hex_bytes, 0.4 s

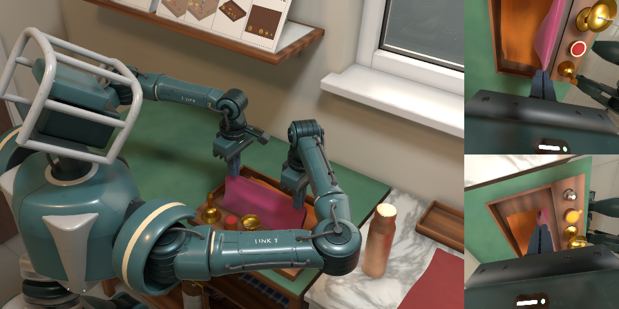R 150 856 935, 0 100 0, -62 -1 -78, 2. L -10 851 1059, 0 100 0, -63 0 -78, 2. Base. Camera 983, -1 60 80, 100 2 0

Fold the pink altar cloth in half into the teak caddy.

7F5623948800800800FDF7F36249407FA803800FFF800800800
